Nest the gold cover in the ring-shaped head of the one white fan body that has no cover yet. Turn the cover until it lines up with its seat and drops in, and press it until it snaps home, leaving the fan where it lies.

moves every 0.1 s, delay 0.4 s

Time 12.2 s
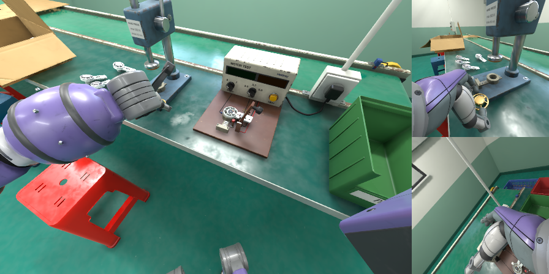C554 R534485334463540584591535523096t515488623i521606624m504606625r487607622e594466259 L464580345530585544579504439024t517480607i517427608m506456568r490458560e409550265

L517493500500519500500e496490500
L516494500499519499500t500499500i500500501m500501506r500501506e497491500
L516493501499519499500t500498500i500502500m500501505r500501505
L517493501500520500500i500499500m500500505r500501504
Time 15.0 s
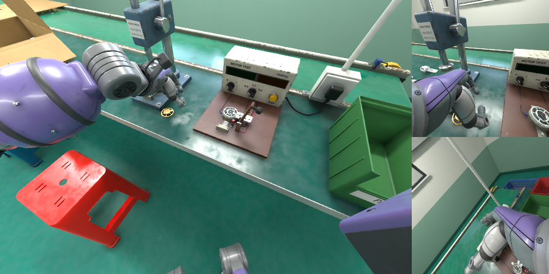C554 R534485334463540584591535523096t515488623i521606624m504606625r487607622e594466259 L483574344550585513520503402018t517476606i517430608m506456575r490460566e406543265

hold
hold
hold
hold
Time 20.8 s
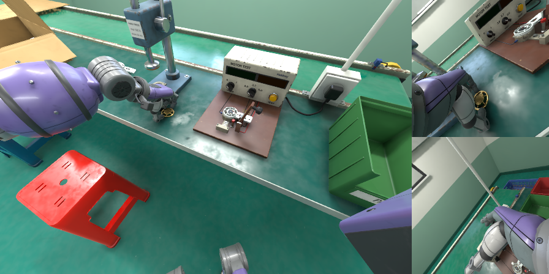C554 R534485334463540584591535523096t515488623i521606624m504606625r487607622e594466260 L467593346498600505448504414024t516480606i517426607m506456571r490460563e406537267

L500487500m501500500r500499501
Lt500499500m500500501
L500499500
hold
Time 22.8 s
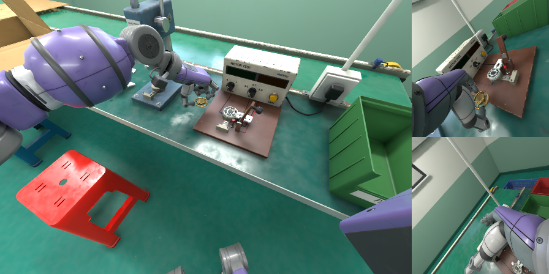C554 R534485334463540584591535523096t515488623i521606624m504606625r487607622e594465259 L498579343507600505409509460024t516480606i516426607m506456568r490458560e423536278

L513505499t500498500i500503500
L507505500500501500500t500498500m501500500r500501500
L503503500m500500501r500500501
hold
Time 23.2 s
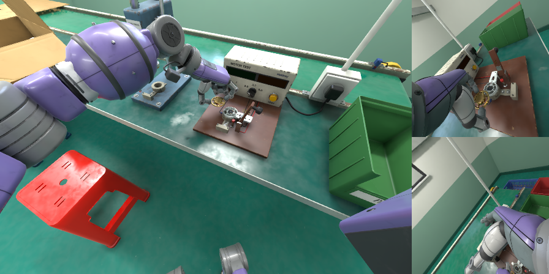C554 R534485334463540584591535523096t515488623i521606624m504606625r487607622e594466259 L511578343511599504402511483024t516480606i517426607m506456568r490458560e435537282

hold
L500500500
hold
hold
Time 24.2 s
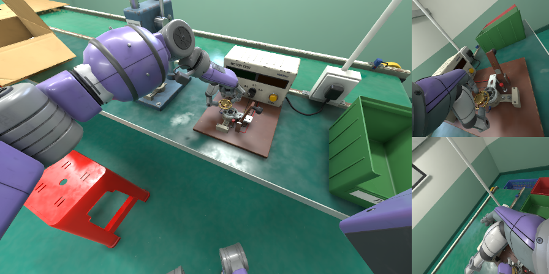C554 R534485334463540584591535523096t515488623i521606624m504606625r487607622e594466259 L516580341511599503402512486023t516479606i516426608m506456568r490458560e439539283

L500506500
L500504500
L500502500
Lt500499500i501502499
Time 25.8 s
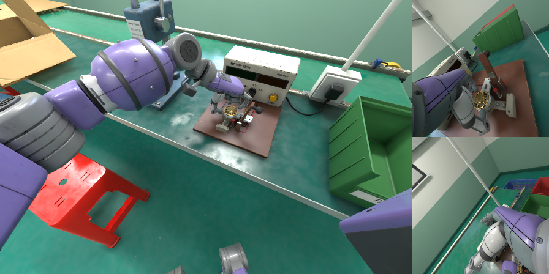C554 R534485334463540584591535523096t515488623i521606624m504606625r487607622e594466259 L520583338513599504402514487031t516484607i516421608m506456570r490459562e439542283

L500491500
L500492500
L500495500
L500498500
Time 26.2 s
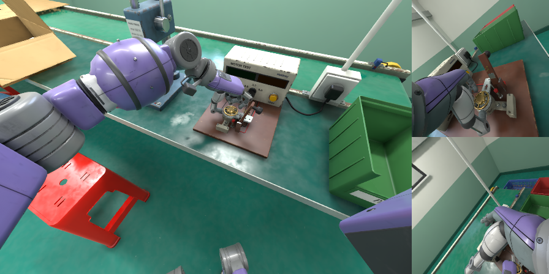C554 R534485334463540584591535523096t515488623i521606624m504606625r487607622e594466259 L520582338513599504402514487031t515485607i516421608m506456573r490460566e439541283

hold
hold
Lt501498499i501503499
Lt501492499i501508499
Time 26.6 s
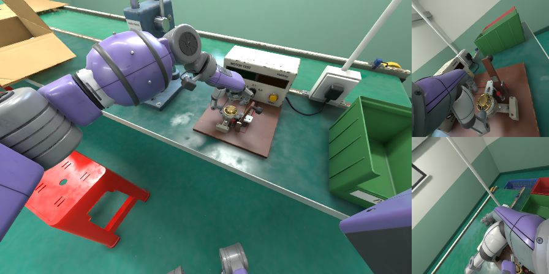C554 R534485334463540584591535523096t515488623i521606624m504606625r487607622e594466259 L520579338513599504402514486031t515485607i516421608m506456574r490460566e438540283

Lt502489499i502511499
Lt501489500i501512500
Li501512500
Lt500496500i501510501
Lt501497500i501505500
Lt500494500i500503500
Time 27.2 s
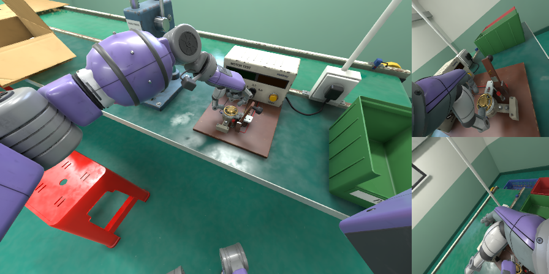C554 R534485334463540584591535523096t515488623i521606624m504606625r487607622e594466259 L520579338513599504402514487021t517478606i517429607m506456574r490460566e438540283

Lt500500499i500503498
Lt501495496i502510495m500500498r500500498
Lt500498500i500500501m500500501r500501500
Lt500497501i499497502m500500501r500500501
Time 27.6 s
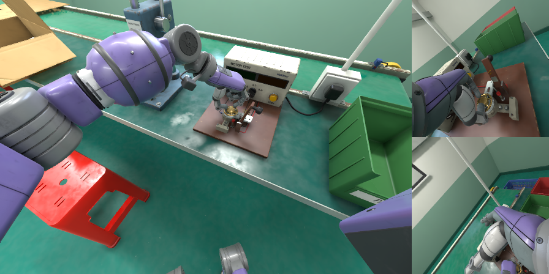C554 R534485334463540584591535523096t515488623i521606624m504606625r487607622e594466259 L520579338513599504402514487007t517470607i518441608m506456574r490460566e438540283

Lt500498500i500499500m500500501r500500501
L500502500t500499500i500498500
L501504499
L502507499i499498501
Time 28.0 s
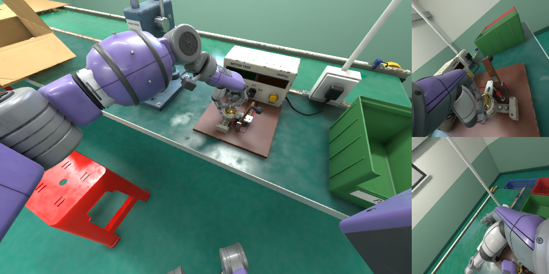C554 R534485334463540584591535523096t515488623i521606624m504606625r487607622e594466259 L520579338513599504402514487000t518465605i520447606m506457573r490460565e438540283

L501508499
L500509500t500500501
L500512500e501502500
L500515500t500502503
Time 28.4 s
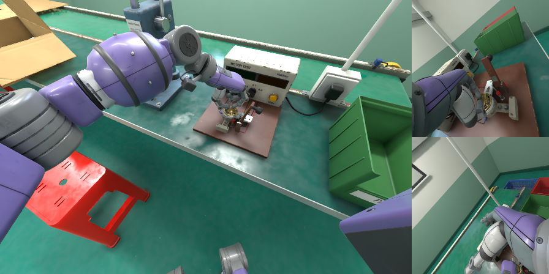C554 R534485334463540584591535523096t515488623i521606624m504606625r487607622e594466259 L520580338513599504402514487000t518464606i519443607m506457574r490460566e438540283

L500517500t500502502i500500501
L500519500t500499501i500503499m500500497r500500497
L499521500t501496500i501507498
Lt501494500i501509498m500500497r500500497
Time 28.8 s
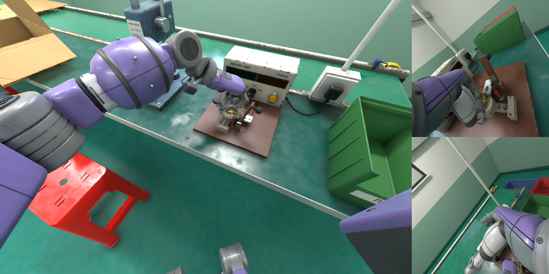C554 R534485334463540584591535523096t515488623i521606624m504606625r487607622e594466260 L520582338514599504402514487000t518461603i519443606m506457574r490460566e439541283

Lm500500497r500500497
Li501507500m500500497r500500497
Lt501497501i501506500m500500497r500500497
L498518500t501498502i500505501m500500497r500499497
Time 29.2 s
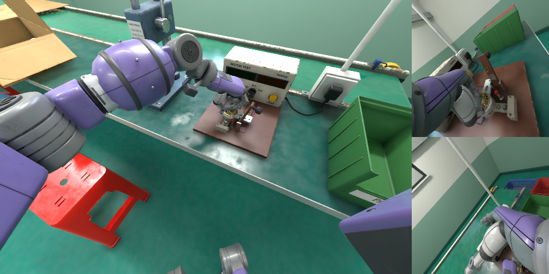C554 R534485334463540584591535523096t515488623i521606624m504606625r487607622e594466260 L521583338514599505402515486000t518458600i519445603m506457572r490460564e439542283

L498510499t501499502i500504501m500500497r500499497
L498501500
L497494500t500507507i499497505m500500501r500501501
L495489501t498521513i497482511m500499504r500501505
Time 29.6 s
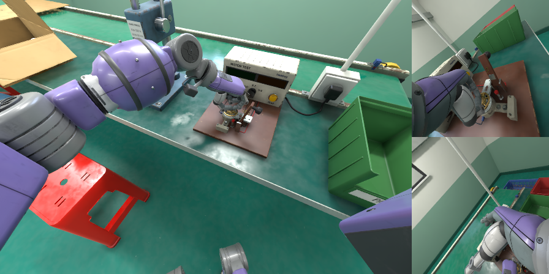C553 R534485334463540584591535523096t515488623i521606624m504606625r487607622e594466260 L521583338514599505402515486000t518457600i520445603m506456568r490460560e439542283

L491482502t496530513i496472511m500500504r500501508
L486478503t497526509i497475508m500500506
L479477504t499516503i499486503m500500505
L474476505m500500504
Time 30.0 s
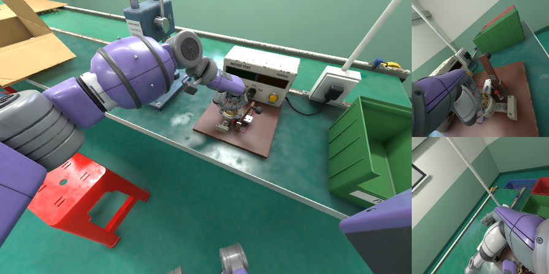C554 R534485334463540584591535523096t515488623i521606624m504606625r487607622e594466259 L520582338513599504402513487000t518459604i519446606m506456566r490459558e439541283

L472477506e485486497
L473478505e486486497
L475482505
L480486504
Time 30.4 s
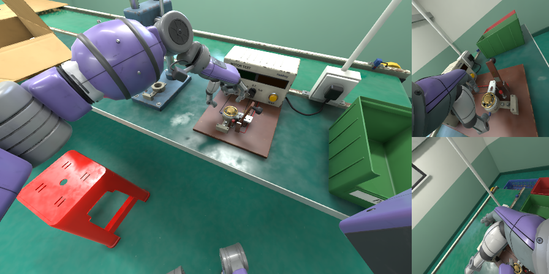C554 R534485334463540584591535523096t515488623i521606624m504606625r487607622e594466259 L514573339513599504402514487038t514490617i515416618m506456573r490460566e435537282

L489492502
hold
hold
hold
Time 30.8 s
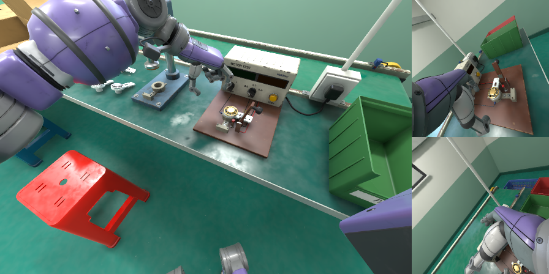C554 R534485334463540584591535523096t515488623i521606624m504606625r487607622e594466259 L503564341513599504402514486041t515492617i515415618m506456574r490460566e429532281

hold
hold
hold
hold
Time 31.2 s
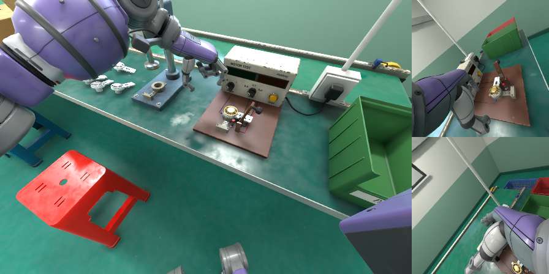C554 R534485334463540584591535523096t515488623i521606624m504606625r487607622e594466259 L500562342513599504402514487042t515492617i515415618m506456574r490460566e428531281

hold
hold
hold
hold
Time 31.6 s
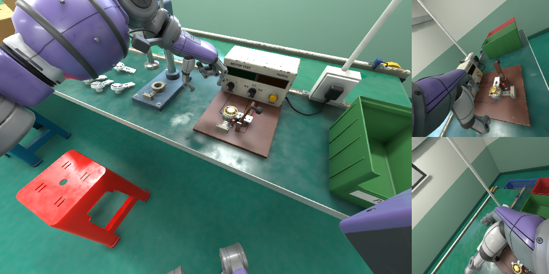C554 R534485334463540584591535523096t515488623i521606624m504606625r487607622e594466259 L500562342513599504402514487042t515492617i515415618m506456574r490460566e428531281

hold
hold
hold
hold
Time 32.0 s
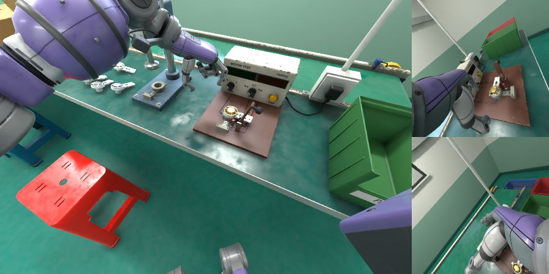C554 R534485334463540584591535523096t515488623i521606624m504606625r487607622e594466259 L500562342513599504402514487042t515492617i515415618m506456574r490460566e428531281

done
